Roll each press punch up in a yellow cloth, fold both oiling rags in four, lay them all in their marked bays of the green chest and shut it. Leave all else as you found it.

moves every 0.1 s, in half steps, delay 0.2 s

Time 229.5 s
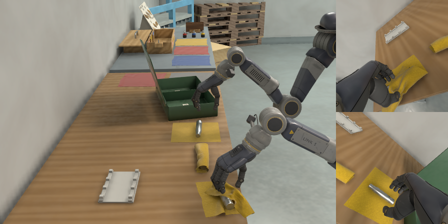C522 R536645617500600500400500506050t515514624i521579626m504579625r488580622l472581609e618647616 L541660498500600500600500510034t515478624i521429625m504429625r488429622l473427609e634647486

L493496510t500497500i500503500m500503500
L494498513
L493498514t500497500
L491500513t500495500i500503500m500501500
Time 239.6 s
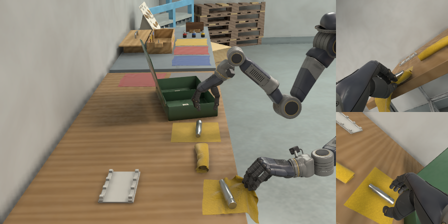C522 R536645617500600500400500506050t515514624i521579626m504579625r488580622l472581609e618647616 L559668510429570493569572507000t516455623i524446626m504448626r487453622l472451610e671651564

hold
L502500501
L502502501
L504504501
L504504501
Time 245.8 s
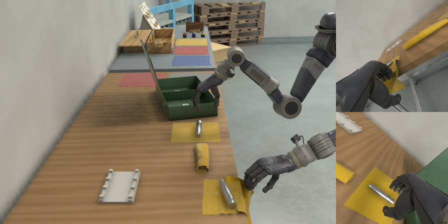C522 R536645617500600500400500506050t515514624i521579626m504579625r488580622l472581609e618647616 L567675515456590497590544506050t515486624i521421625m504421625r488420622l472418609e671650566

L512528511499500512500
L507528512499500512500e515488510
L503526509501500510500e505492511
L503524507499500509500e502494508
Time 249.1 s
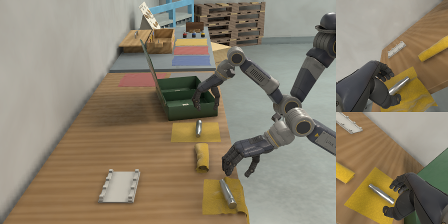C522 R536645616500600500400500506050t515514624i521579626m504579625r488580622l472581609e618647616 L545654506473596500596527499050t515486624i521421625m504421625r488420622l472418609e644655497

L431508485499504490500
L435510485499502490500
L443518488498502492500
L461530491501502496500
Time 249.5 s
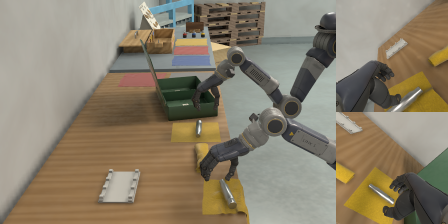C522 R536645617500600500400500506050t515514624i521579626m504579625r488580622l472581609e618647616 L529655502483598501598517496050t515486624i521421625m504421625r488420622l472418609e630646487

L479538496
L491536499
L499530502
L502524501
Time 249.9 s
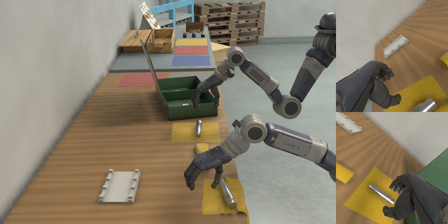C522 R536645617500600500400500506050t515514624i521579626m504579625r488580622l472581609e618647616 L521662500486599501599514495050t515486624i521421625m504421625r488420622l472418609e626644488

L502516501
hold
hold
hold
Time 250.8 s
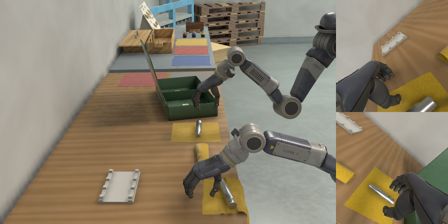C522 R536645617500600500400500506050t515514624i521579626m504579625r488580622l472581609e618647616 L521668500486599501599514495050t515486624i521421625m504421625r488420622l472418609e627646489

L502506501
L502506504
L503508502
L502510501
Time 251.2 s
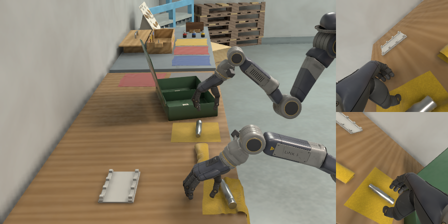C522 R536645617500600500400500506050t515514624i521579626m504579625r488580622l472581609e618647616 L521668500486599501599514495049t515485624i521421625m504421625r488420622l472418609e627646489

Lt500501501
Lt500501501
L502512501
L502512501
hold
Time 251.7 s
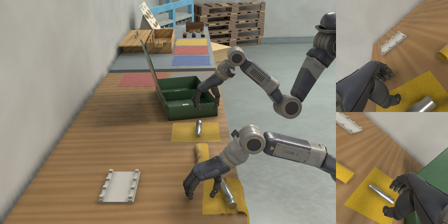C522 R536645617500600500400500506050t515514624i521579626m504579625r488580622l472581609e618647616 L521668500486599501599514495049t515485624i521421625m504421625r488420622l472418609e627646489

hold
L499512502
L496512502t501501500
L492512502
L487512501e493494496
L482512502
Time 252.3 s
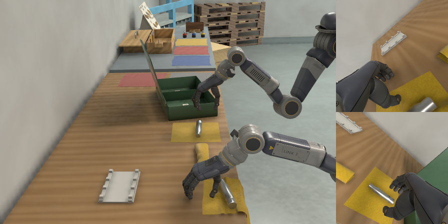C522 R536645617500600500400500506050t515514624i521579626m504579625r488580622l472581609e618647616 L520668501486599501599514495052t515488624i521421625m504421625r488420622l472418609e626645489

L479512503t501495501
L479512503t501494501
L479512503t501490501
L477514502t502487500
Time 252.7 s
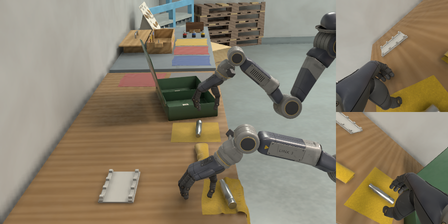C522 R536645617500600500400500506050t515514624i521579626m504579625r488580622l472581609e618647616 L516668501487599501599513495058t514494624i521421625m504421625r488420622l472418609e622643488

L477514502t502486500
L482514502t502485499
L484514502t502486499
L487512501t502487499
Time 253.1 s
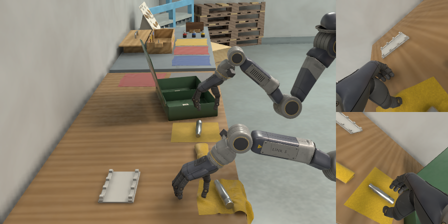C522 R536645617500600500400500506050t515514624i521579626m504579625r488580622l472581609e618647616 L512668501487599501599513495054t515490625i521421625m504421625r488420622l472418609e618640488

L489512502
L492512502
L494510501499500502500
Lt500496500
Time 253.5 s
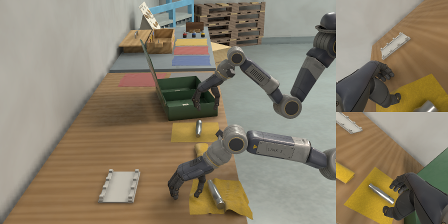C522 R536645617500600500400500506050t515514624i521579626m504579625r488580622l472581609e618647616 L509669501487599501599513495046t516482624i521421625m504421625r488420622l472418609e617639488

Lt500497500
Lt500498500
Lt500499500
hold
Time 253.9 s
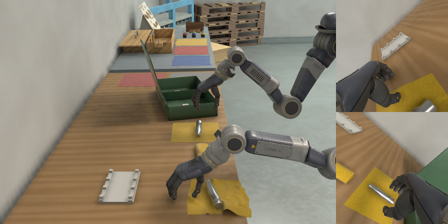C522 R536645617500600500400500506050t515514624i521579626m504579625r488580622l472581609e618647616 L508669501487599501599513495046t516482624i521421625m504421625r488420622l472418609e616639488

L502508501t499498500m500501500r500505500l500505500
L502504501t500495500i500503500m500502500r500506500l500506500
L502496501500500500500t500490499i500505500m500503500
L503486499t500488498i500506499m500503499l500502500
L504472501501498498500t499505500i501500500m500501500r500497500l500497500
L509464501499498497500i500498500r500497500
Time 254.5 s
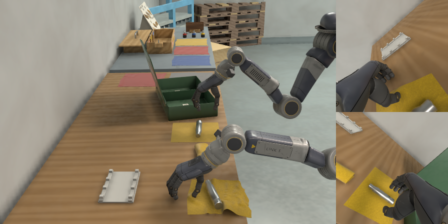C522 R536645617500600500400500506050t515514624i521579626m504579625r488580622l472581609e618647616 L508668501487599501599513495037t516476624i521425625m504423625r488426622l472424609e616639488

L515464503498498496500
L528474502499496494500
L537486498500494493500
L542492499501494491500e516504491
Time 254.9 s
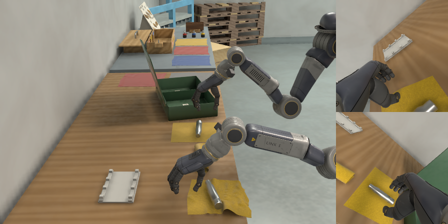C522 R536645617500600500400500506050t515514624i521579626m504579625r488580622l472581609e618647616 L512661501490600500599510497044t515483624i521424625m504424625r488423622l472421609e616637487

L542494499500494493500e516504491
L542494499500494493500
L543496500500494493500
L542500499500494493500
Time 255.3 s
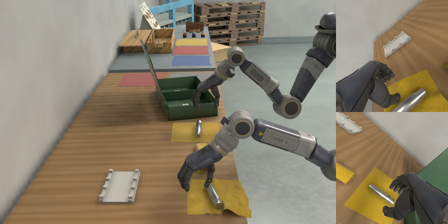C522 R536645617500600500400500506050t515514624i521579626m504579625r488580622l472581609e618647616 L519660500495600500600505501044t514483624i521424625m504424625r488423622l472421609e620639485

L539508500500496493500
L532516500
L523522501
L515526503
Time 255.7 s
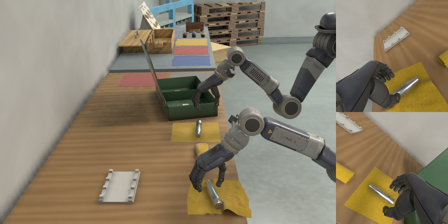C522 R536645617500600500400500506050t515514624i521579626m504579625r488580622l472581609e618647616 L528661500500600500600500505044t514483624i521424625m504424625r488423622l472421609e625643486

L508524503
L504520501
L502516501
L502512501
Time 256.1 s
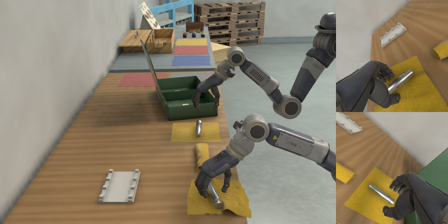C522 R536645617500600500400500506050t515514624i521579626m504579625r488580622l472581609e618647616 L531667500500600500600500505044t514483624i521424625m504424625r488423622l472421609e628646488

L502508501
hold
hold
Lt501497500i500502500m500503500r500503500l500503500
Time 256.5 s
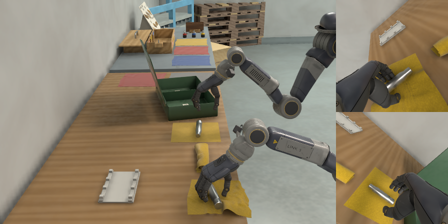C522 R536645617500600500400500506050t515514624i521579626m504579625r488580622l472581609e618647616 L530669500500600500600500505044t514483624i521424625m504424625r488423622l472421609e629646489

Lt501489500i500510500m500511500r500511500l500512500
Lt500488500i500511500m500512500r500512500l500513500
Lt500490500i500510500m500505500r500506500l501505500
Lt500497500i500498500r500504500l501503500
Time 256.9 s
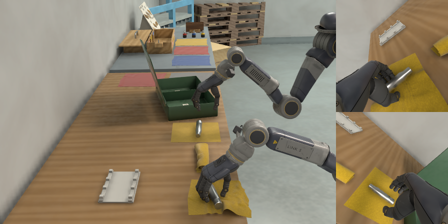C522 R536645617500600500400500506050t515514624i521579626m504579625r488580622l472581609e618647616 L530669500500600500600500505027t515474624i521431625m504432626r488432622l472431609e629646489

Lt500498499i500502499m500503499r500505500l500505500
Lt501485495i500509497m500507498r500506500
Lt503474490i500516496m500510497r500505498
Lt503469487i500518494m501510496r500506498
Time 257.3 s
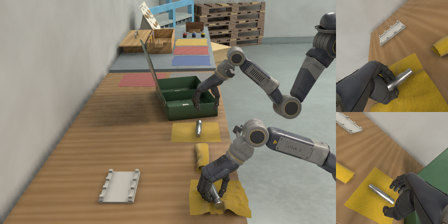C522 R536645617500600500400500506050t515514624i521579626m504579625r488580622l472581609e618647616 L530669500500600500600500505022t515471624i521434625m504435625r487437622l472437609e629646489

L503494502i499517495
L503492502t502471489r501504499l500501500
L503490502t502473489i499516495m500509497r501504499
L504488501t501475491i500515496l500502500
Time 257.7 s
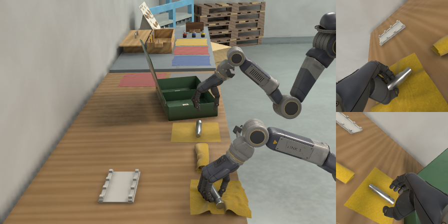C522 R536645616500600500400501506050t515514624i521579626m504579625r488580622l472581609e618647616 L531669500500600500600500505020t517470624i520434625m504436625r488438622l472438609e629646489

L504488501t501478492i500514496
L503488502t500480494i500513497m500507498r500503499
L503490502t500483495i500511497
L503490502t500484495i500510497m500506498
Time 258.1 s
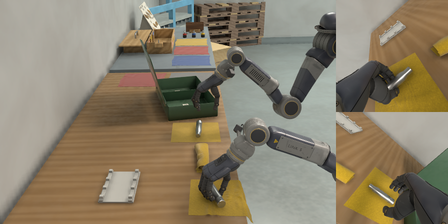C522 R536645617500600500400500506050t515514624i521579626m504579625r488580622l472581609e618647616 L531668500500600500600500505020t517471624i521434625m504437625r488439622l472440609e629646488

L503488502t499487496i500508498m500504498r500502499
Lt499488497i500507498r500501500
Lt499489497m501504499
Lt499488497
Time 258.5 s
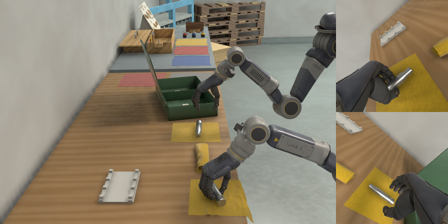C522 R536645617500600500400500506050t515514624i521579626m504579625r488580622l472581609e618647616 L531667500500600500600500505021t517472624i521435625m503437625r487439622l472440609e628646488

Lt500487497r500502499
hold
Lt500488497i500506499
Lt500489497r500501500
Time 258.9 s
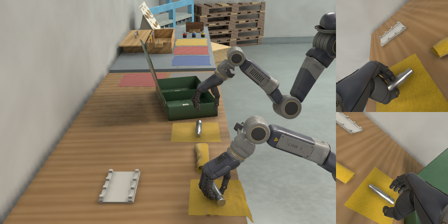C522 R536645617500600500400500506050t515514624i521579626m504579625r488580622l472581609e618647616 L531667500500600500600500505021t516472625i521435625m504437626r487439622l472440609e628646488

Li499505499m500503499
L503494502t500491498
Lt500492498i500504499
hold
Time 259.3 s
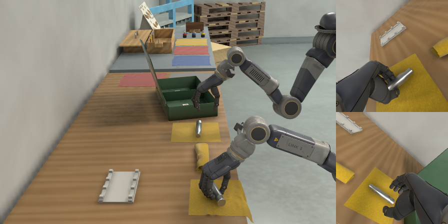C522 R536645617500600500400500506050t515514624i521579626m504579625r488580622l472581609e618647616 L531667500500600500600500505022t517472625i521435626m504437626r487439622l472440609e628646488

Lt500493498m500503499
L503496502i500503499
L506496502500504500500
L511498502500508500500t500492498i499504499r500501500
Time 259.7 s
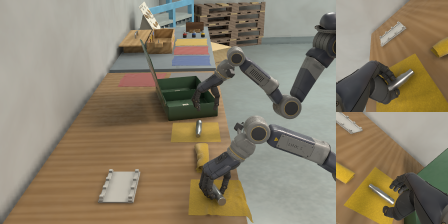C522 R536645617500600500400500506050t515514624i521579626m504579625r488580622l472581609e618647616 L531667500500600500600500505021t517472624i521435626m504437626r487439622l472440609e628646488

L512500503500512500500e508498491
L515502503500514500500m500503498r500501500
L518502502500518500500t500495499i500505499
L519502503500520500500r500501500
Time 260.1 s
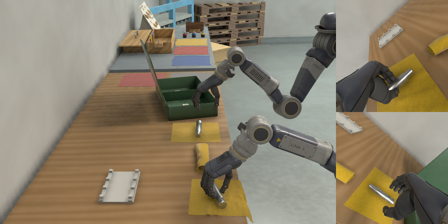C522 R536645617500600500400500506050t515514624i521579626m504579625r488580622l472581609e618647616 L533666500499600500600501497019t517469624i520435626m504437626r487440622l472440609e630646487

L522502503498520499500
L521502502499520497500r500501500
L518504502501516498500
L513506502500512500500r500501500
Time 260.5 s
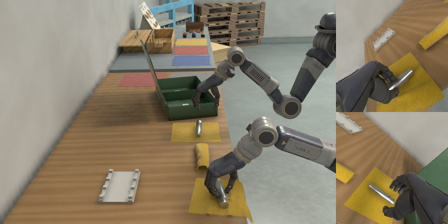C522 R536645617500600500400500506050t515514624i521579626m504579625r488580622l472581609e618647616 L537666500500600500598500482019t517470624i521435626m504437625r487441622l472440609e633646486

L511510502
L509514501
hold
L506516502
